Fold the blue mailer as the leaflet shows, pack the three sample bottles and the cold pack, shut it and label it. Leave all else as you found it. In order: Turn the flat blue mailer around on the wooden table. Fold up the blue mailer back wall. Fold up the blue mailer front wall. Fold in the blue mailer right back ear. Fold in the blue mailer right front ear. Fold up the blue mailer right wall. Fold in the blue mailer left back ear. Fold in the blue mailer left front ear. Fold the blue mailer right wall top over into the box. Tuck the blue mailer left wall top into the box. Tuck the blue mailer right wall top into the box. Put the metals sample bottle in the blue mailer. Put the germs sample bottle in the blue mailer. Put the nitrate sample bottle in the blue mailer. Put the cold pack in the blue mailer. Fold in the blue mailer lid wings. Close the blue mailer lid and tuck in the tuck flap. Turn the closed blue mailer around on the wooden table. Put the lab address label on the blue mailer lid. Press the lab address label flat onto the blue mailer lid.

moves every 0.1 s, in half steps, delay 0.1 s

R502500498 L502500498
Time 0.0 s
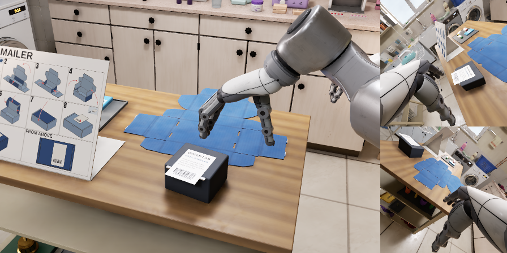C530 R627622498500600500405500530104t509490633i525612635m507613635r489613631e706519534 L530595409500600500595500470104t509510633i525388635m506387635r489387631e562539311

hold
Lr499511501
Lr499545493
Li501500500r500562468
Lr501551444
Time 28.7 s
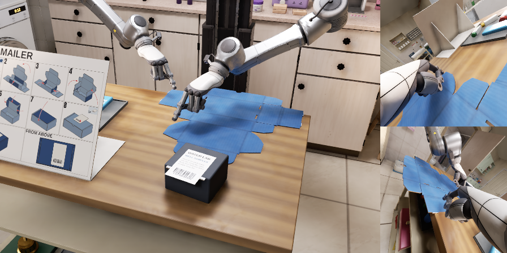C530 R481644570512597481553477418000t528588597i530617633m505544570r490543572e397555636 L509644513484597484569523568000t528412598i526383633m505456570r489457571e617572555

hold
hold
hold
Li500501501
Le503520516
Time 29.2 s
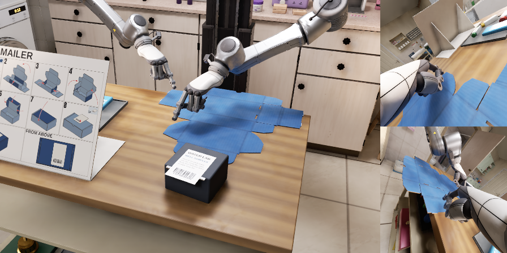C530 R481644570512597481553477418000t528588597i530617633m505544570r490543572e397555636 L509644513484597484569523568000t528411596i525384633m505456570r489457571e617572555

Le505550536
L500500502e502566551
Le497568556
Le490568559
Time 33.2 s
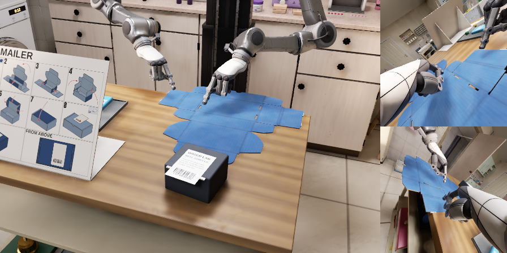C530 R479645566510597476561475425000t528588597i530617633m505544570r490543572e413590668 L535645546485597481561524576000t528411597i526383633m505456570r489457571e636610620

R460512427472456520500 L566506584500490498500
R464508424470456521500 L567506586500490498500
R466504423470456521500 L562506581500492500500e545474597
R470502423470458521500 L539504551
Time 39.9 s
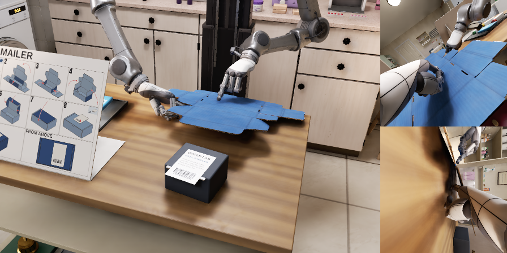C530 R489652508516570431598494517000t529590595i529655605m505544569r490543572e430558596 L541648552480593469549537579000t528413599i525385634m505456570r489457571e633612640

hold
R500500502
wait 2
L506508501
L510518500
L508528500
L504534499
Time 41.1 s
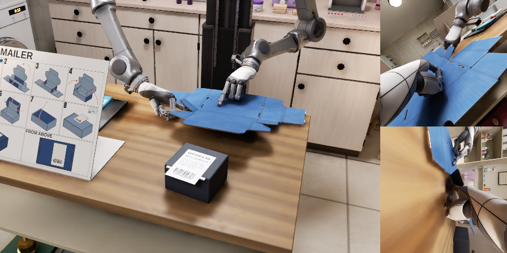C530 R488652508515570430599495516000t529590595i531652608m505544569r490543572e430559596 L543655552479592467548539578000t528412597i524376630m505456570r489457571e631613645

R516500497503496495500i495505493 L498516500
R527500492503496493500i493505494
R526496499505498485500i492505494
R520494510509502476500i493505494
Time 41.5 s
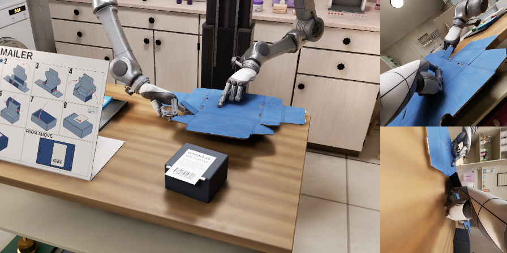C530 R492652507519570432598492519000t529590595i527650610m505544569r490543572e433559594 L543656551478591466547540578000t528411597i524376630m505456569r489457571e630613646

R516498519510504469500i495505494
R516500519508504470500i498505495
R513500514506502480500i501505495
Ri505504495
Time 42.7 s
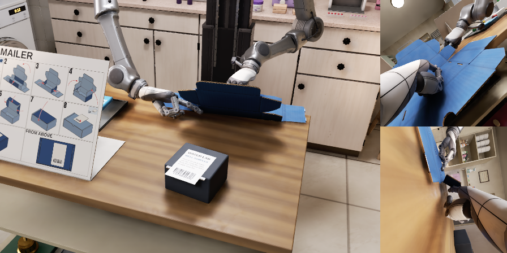C530 R494652511532569436594471516000t529590595i527649611m505544569r490543572e434563596 L543656551478591466547540578000t528411596i523374629m505456569r489457571e630613647

Ri495508491
Ri502507492
Ri509504495
Ri512504495
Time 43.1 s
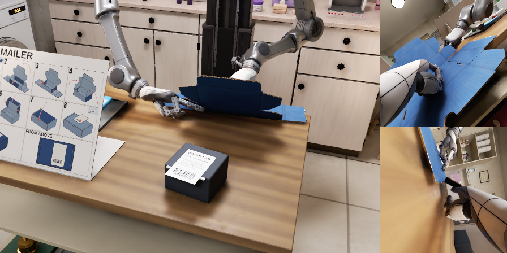C530 R495652510532569435594471516000t529590595i524653608m505544569r490543572e434563596 L543656552478591466547541578000t528411596i524374629m505456569r489457571e630613647

Ri512503495 Li504507504
R503498504500500498500i510503495 Li504506503
Ri503504495
R505500505i495505494
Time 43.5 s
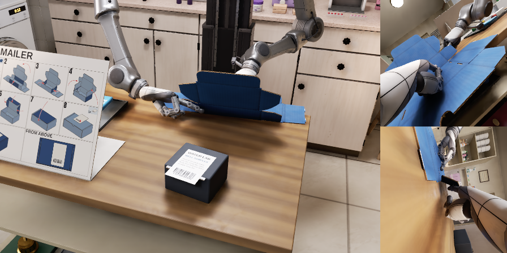C530 R494652510532569435594470515000t529590595i536651609m505544569r490543572e434563596 L543656552479592466547540579000t528411596i524375630m505456569r489457571e630613646

R508500500502494500500i489505494 L498508502509500494500
R518498488504482499500i489505494 L496502503518496488500
R527494480508474498500i490506492 L495496503525492485500
R530492488514476497500i493508490 L493494504527492484500e497504435
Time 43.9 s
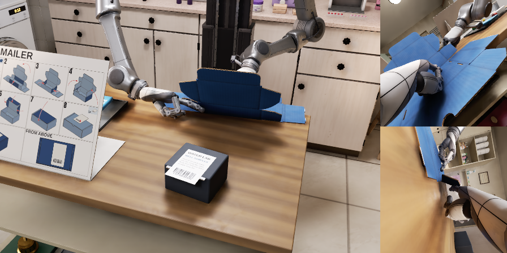C530 R497652508538570440593470523000t529590595i525651608m505544569r490543572e443564591 L543655552483594471546533582000t528411596i525375629m505456569r489457571e631613641

R523488501515484501500i500509489 L493494504529492484500i503505502e487504437
R512480520513492512500i509508489e479456488 L493492504529492482500e476506442
R503472534511498522500i512505493 L493496506525492485500e473506450
R501468536506500527500i512502497 L495504505516496489500e481504467
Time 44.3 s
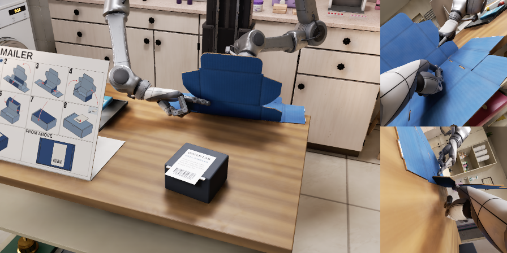C530 R501649510539578451592472529000t529590595i525658600m505544569r490543572e442555587 L542651553493599487542515589000t528411596i526377630m505456569r489457571e627614631

R502472538504500528500i511498502 Li503504502
R505480544503504524500i510494507
R504492550502506520500i509495507
R505506554502506518500i508495506 Li503505502
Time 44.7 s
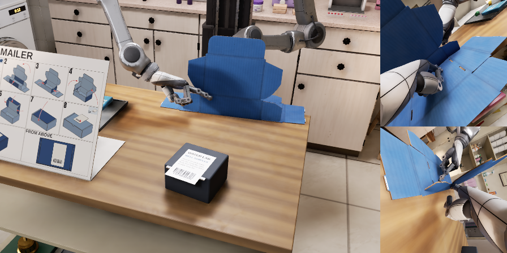C530 R501643518521585452597489524000t529590595i529654605m505544569r490543572e432542588 L542651553495599489541512590000t528411596i527376630m505456569r489457571e627614630

R503512546501504516500
R501508524i507504495
Ri505504495 Lm501501499
Ri505504495 Li503504502
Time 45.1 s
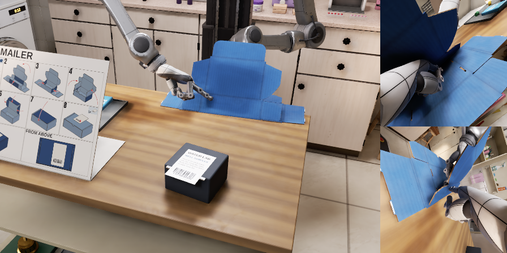C530 R501644525512587452598497519000t529590595i529652608m505544569r490543572e429541590 L542651553495599489542512590000t528411596i528378631m505456569r489457571e627614631

R501506506i504504495 Lm501502499
Ri504504495 L498510502511500494500i503504502
R503504505 L498504500518500490500i503505502m501501499
Ri507504495 L498500498526502488500
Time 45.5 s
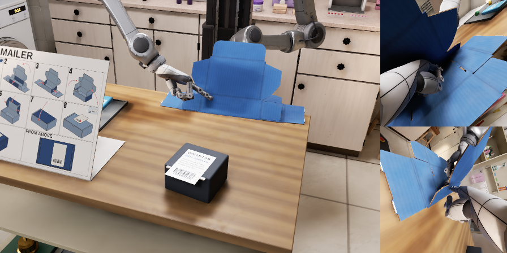C530 R500644525512587452598497520000t529590595i527654607m505544569r490543572e429541590 L542650553496600491541510591000t528411596i529377630m506457569r489457571e626615628

Ri509503495 L498498498528502486500
Ri512503495 L495498497528502486500m500500498
L495498497530502486500m499500499
Ri512503495 L496502499528502486500i503505502
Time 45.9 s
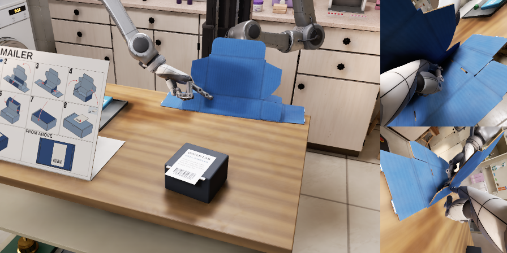C530 R500644525513587452598496519000t529590595i526653608m505544569r490543572e428541590 L541648553502600506541494591000t528411596i529377631m506456569r489457571e622614619

R503508505498496502500 L498506500
Ri512504495 Lm500501500
Lm501501501
hold
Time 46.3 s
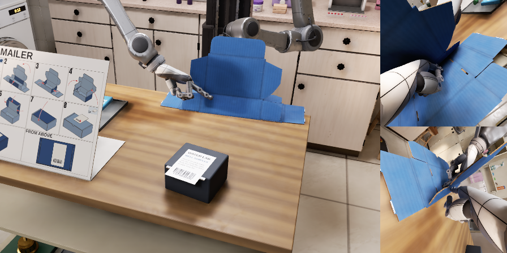C530 R500644525513587453598495519000t529590595i525653608m505544569r490543572e428541590 L541646553505599512541487590000t528411596i529377631m505457569r489457571e620614617

R504510509i512503495 Lm501501501
R505514513
R508516517i512503495
R508518519i512504494 Lm501500500
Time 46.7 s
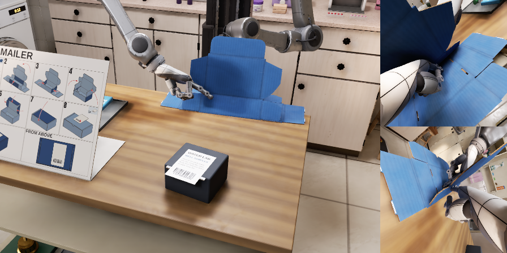C530 R500644526513587453598495518000t529590595i523653607m505544569r490543572e427542591 L541646553505599512541487590000t528411596i529377631m506457569r489457571e620614617

R508518517i512506492
Ri512508490
Ri512508491
Ri512507493 Lm500500499
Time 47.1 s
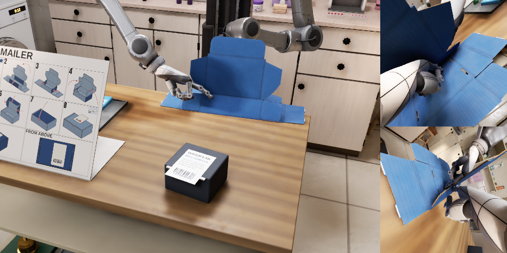C530 R500645527514587453598494518000t529590595i519653605m505544569r490543572e427544592 L541646553505599512541487590000t528410595i529377631m506457569r489457571e620614617

Ri512506494 Lm499500499
Ri512506493 L498512502511502494500
Ri512505494 L498510502515502493500m499500500
R506508509i512504495 L498508500518502490500
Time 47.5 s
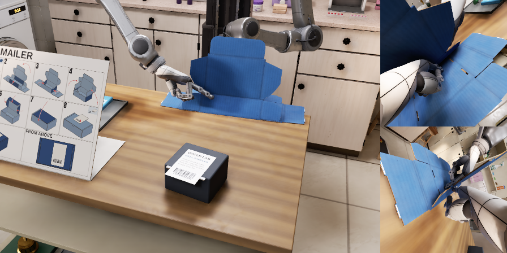C530 R500645527513587453598495518000t529590595i517655605m505544569r490543572e427544592 L541646553505599513541486590000t529410595i529377631m505456569r489457571e619614616

Ri512504495 L496508499520504490500m501501501
Ri512504496 L496508499520504490500
Ri512505496 Lm502501501
Lm502501500
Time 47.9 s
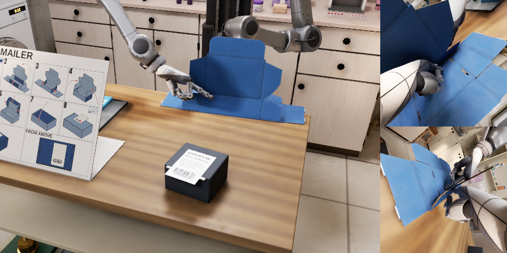C530 R501645527513587453598495518000t529590595i515653606m505544569r490543572e427544592 L541645552508598519540479589000t529410595i529378631m506457569r489457571e617614613

Ri512504496
Ri512504495 Lm501501499
R502506500497494505500 L499516504507502494500m500500499
R494496483496492499500i512505494 L501520506502504498500
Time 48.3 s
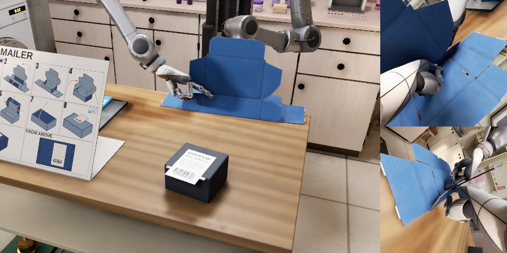C530 R501645527513587453598495518000t529590595i515654604m505544569r490543572e427544592 L541645552508598519540479589000t529410595i529378631m507457569r489457571e617614613

R488490464496490491500i512505495 L502524508496504501500m499500499
R490500451497488484500i511501500 L502526510493504504500
R493512446496488478500i511496506 L502526510491504504500
R495526456494494473500i511495506 L504526509491504504500m501500500
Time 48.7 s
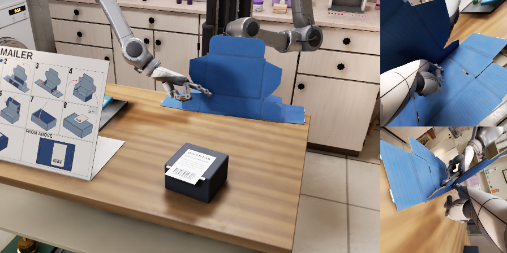C530 R499644519525584452596486524000t529590595i528657601m505544569r490543572e434546588 L541647552504600509542490590000t529410595i529378631m505456569r489457571e622615619

R495532464494498471500i509495506 L502526510491504504500
R495532466489498476500i502496505 L502526510489502504500
R498526472486498482500i494499502 L502524508491502504500i503505502
R501514484i492503497
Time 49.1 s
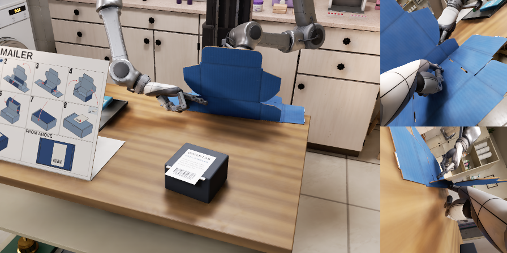C530 R499650510542575449591469529000t529590595i536651609m505544569r490543572e445564590 L542649553498600497543504590000t529410595i530378631m506456569r489457571e626615627

Ri494505495
hold
Ri499504495
Ri499504495
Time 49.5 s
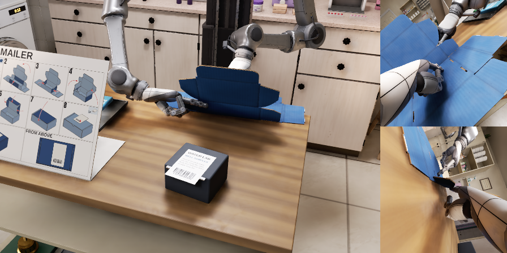C530 R499650509544573447590468529000t529590595i528654606m505544569r490543572e446565590 L542650553497600495543506590000t529410595i530377630m506456569r489457571e626614627

Ri500504494
Ri501504494 Li503506502
Ri503504495
Ri502504494
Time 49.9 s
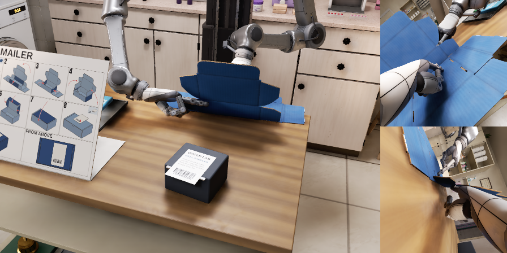C530 R499650509543573447590468529000t529590595i528657603m505544569r490543572e446565590 L542650553497600495543506590000t529410595i530377630m506456569r489457571e626614627

Ri502504494
Ri501501497
Ri500498502
Ri499494507
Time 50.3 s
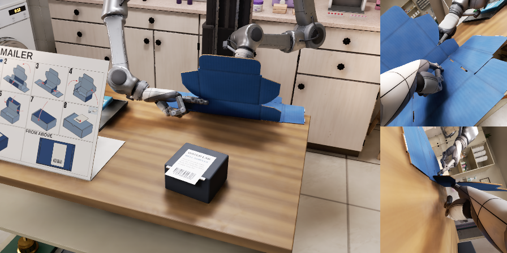C530 R499650509543573447590468529000t529590595i530659598m505544569r490543572e446565590 L542650553497600495543506590000t529410595i531377630m506456569r489457571e626614627

R489500504i498492510 L499506504505506495500t495520521i494546504m499503521
R443496512i499495507 L504486497505516495500t486563538i494545504m500474560e521488461
R398492519i500500501 L510468490505524495500t487563533i494546500m501460560e537478441
R383492526i500502498 L511460485505526497500t491546516i497528496e541472432
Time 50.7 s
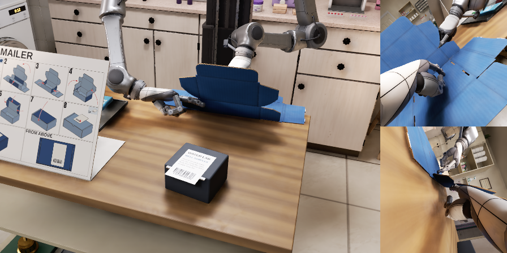C530 R491650510543573447590468529000t529590595i528652608m505544569r490543572e440564592 L542647552497600495550505587000t519448626i526415635m505449615r489457571e630612621

R391492535502502502500 L511452483504530497500t496523503i500499501m501479508e543466430
R426492546512512508500i500501498 L512470479499540496500t498511500i501487503m501490503
R460490555520524516500 L515488474497548496500t499507500i501486502
R481484565525528521500 L517498472495554497500i501493500
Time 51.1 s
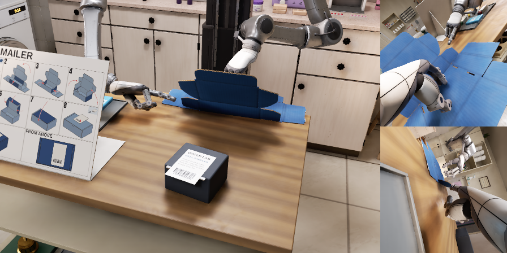C530 R471648519537578449593470521000t529590595i529654605m505544569r490543572e423553599 L545639547499600496571504570050t513483634i525418635m507415634r489457571e641603607

R489482574529530523500 L517498472495560497500i501497500
R493480577529532523500 L517500472495560497500
R496478578530532525500 L517502472495560497500
R500478578530532525500 L513506473495560497500
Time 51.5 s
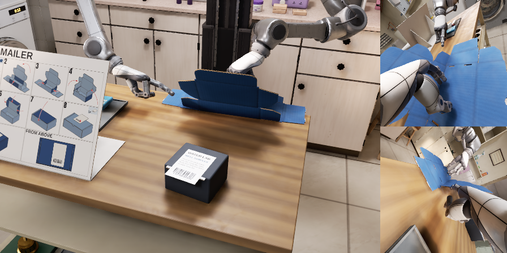C530 R467645535510591461599486492000t529590595i529655604m505544569r490543572e408537608 L548639541500600492594503533056t513485634i526414635m507413635r489457571e651586588

R504478577529532523500 L514510470495560497500
R514482579528532519500 L513512473495560497500
R523488583523534514500 L510514478495558497500
R542502593515538501500 L505518487498540498500
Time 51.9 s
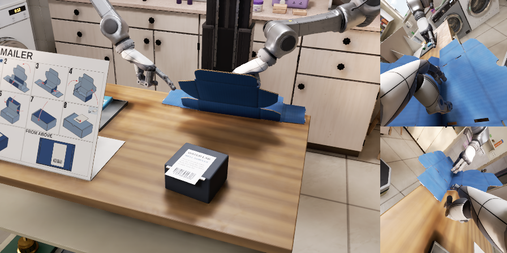C530 R468640553488597481594505467000t529590595i529655604m505544569r490543572e401535617 L551642534498599487599500488056t513485634i526414635m507413635r489457571e651569572

R560514600504542491500 L501524496500516500500
R570520600497544486500 L500526502
R575522597495546485500e511640614 L501528504
R579524594495546485500 L502520502
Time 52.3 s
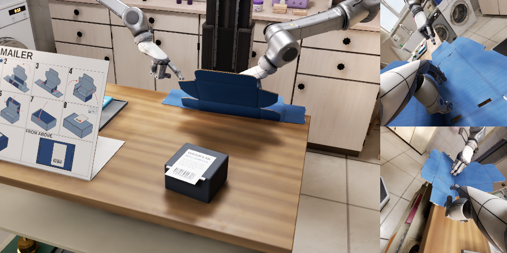C530 R482642574490599489579501438000t529590595i529655604m505544569r490543572e399562641 L551646533497599487597500476056t513485634i526414635m507413635r489457571e649569570

R583524593495544485500
R586522590497544484500 Li500498501
R590522588497544484500e585620605
R595524582495544487500e604612605
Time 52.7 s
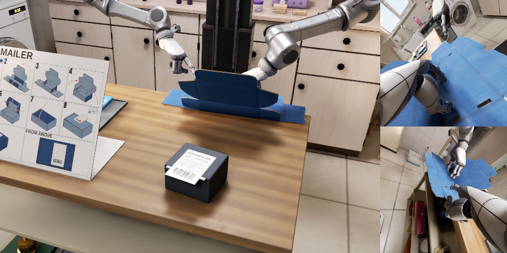C530 R500646594498599489552492415000t529590595i529655604m505544569r490543572e413590664 L551646533495599488597502476055t513485634i526415634m507413635r489457571e649569570

R600528577495544487500e622604605 Li500497501
R604544550492534489500e628588584 Li499497501
R606564517487522495500e627570549 Li499497502
R605576495485518495500e621556524 L502516500i500497502
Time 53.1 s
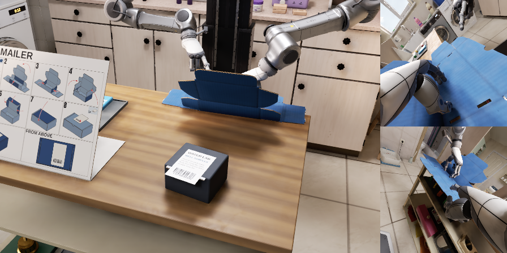C530 R521653607503599484524483404000t529590595i529655604m505544569r490543572e440609682 L551646533495599488597502476055t513485634i525415635m507413635r489457571e649569570

R601578483485514495500e616546507 Li500496501
R570564455487510497500e587532478 Li500495501
R533542422e550518447
R509504437500500500500e517508454
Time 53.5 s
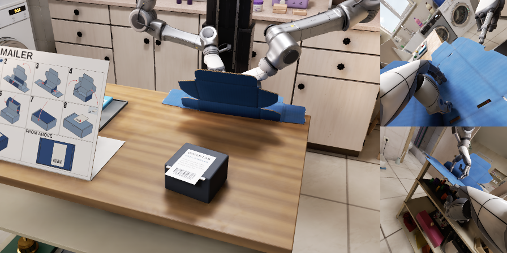C530 R538667599503596474513474404000t529590595i529655604m505544569r490543572e458616677 L551646533495599488597502476055t513485634i525415636m507413635r489457571e649569570

R501466475506498501500e499502478 Li501495500
R497446495510496500500i500501499e493500485
R496440493513496501500e494498479
R494442483513496503500i499503498e497498466 Li501494501
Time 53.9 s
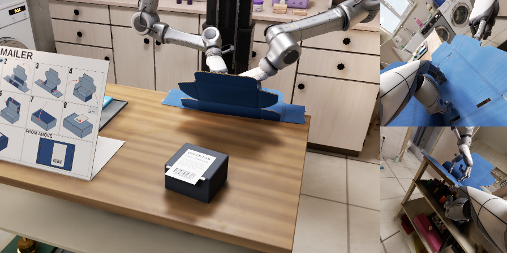C530 R538660593503598480515479403000t529590595i529652608m505544569r490543572e458616672 L551646533494599488597502476055t513485634i525415635m507413635r489457571e649569570

R490444473515496503500i499504496e498498453
R488448464519496502500i499507491 Li501494501
R487452456521496504500i498508491
R487462449524496505500i498510489
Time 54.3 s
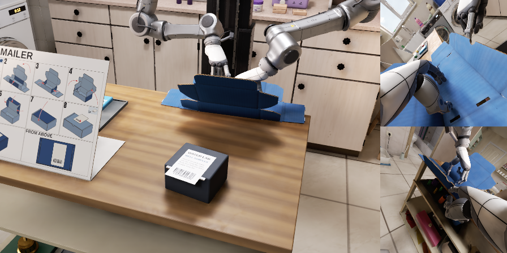C530 R535649588501600494518493402000t529590595i528648612m505544569r490543572e458616661 L551646533494599488597502476056t513485634i524414635m507413635r489457571e649569570

R487474448524496505500i498511488
R487486449524496505500i498511488 Li503496500
R488496453522500506500i498510488 Li504497500
R494502469515502503500i498509488e509490455
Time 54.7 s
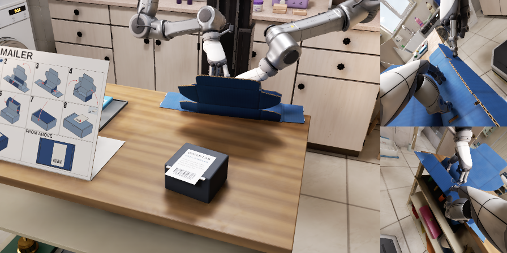C530 R533644579497599512521512403000t529590595i529655605m505544569r490543572e461614647 L551646533495599487597502476057t513485634i524411635m507413635r489457571e649569570

Ri498506492e502496479 Li504498501
R502504510492502500500i498503495 Li504499501
R506504531481502498500i498501499
R512512549476502495500i499501498 Li503499500
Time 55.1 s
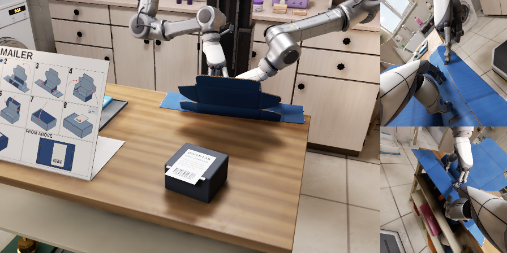C530 R533644578497599510520511403000t529590595i528660598m505544569r490543572e459614649 L551646532495599487597502476057t513485634i526412636m507413635r489457571e649569570

R518524556474504493500i501503496
R519540553473506495500i503503496 Li503500500
R518550547474504495500i505502497e495504575 Li503501501
R513538532483502497500i503498503e493500546
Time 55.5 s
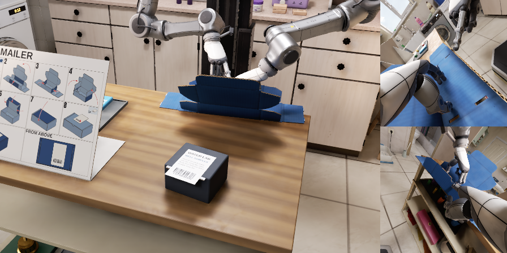C530 R536649588501600490517490402000t529590595i530662595m505544569r490543572e458616667 L551646532495599487597502477057t513485634i526411635m507413635r489457571e649570570

R505518515i499496506
R503508504i497495507 Li502501501
hold
Ri499497504 Li502501500
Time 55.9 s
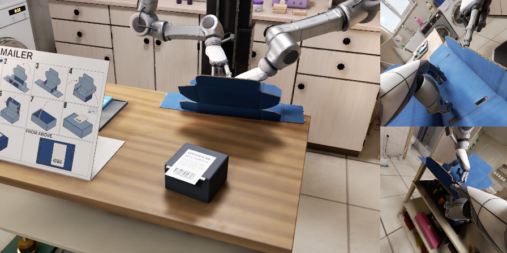C530 R537653591502599485516485402000t529590595i530657602m505544569r490543572e458616669 L551646533495599487597502476057t513485634i526412636m507413635r489457571e649569570

Li502502500
hold
hold
hold
L502516502499508494500
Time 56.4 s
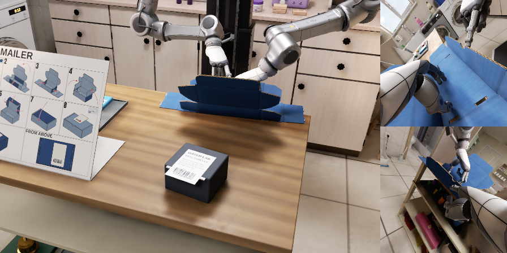C530 R537653591502599486516485402000t529590595i529655605m505544569r490543572e458616669 L550646533495599487597502476057t513485634i526412635m507413635r489457571e649569570

L501516496499514494500i502503500
L498516490499516494500
R500504500 L498516488499518494500i500503501
L499516486497518495500i499503501
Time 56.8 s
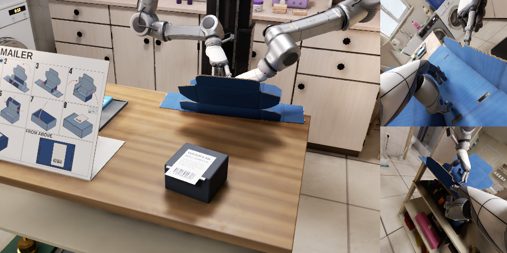C530 R537653591502599485516485402000t529590595i529655605m505544569r490543572e458616669 L549646531494599488594502467056t513485634i528413635m507413635r489457571e646568566

L499516486497514495500
L500518490
Li497505500
hold
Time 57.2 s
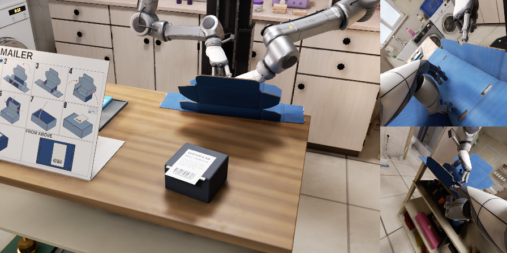C530 R537653591502599485516485402000t529590595i529655605m505544569r490543572e458616669 L549646530493599489591502459057t513485634i529412636m507413635r489457571e644567564

hold
R537508502 L503510495i496505500
R575514505 L503504495
R588514500498498498500e572512481 L504498497497500496500i497504500
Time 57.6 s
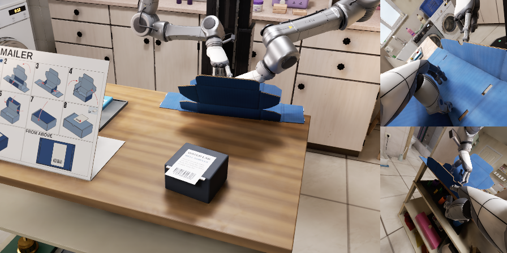C530 R543654591502599486516485402000t529590595i529655605m505544569r490543572e465618668 L549646529493599489591502459056t513485634i526414635m507413635r489457571e644567564

R586512490496496499500e563506471 L502494500
R581510479496492499500 L500494500i500499500
R575510468493492497500 Li501497500
R562508454493492497500 Li501497500
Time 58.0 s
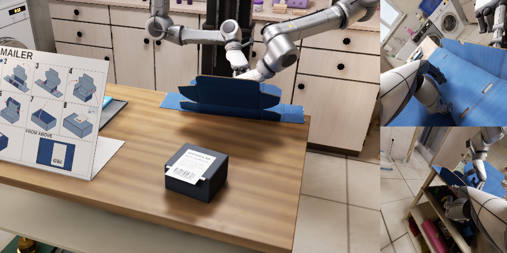C530 R562656587503598483520483404000t529590595i529655605m505544569r490543572e480619661 L549645529495599488591500459055t513485634i524416635m507413635r489457571e644566564

R546506448495494497500 L498500502i501498500
R522504461e517494462
R503502477498498498500
R495502485 L499500504498496500500
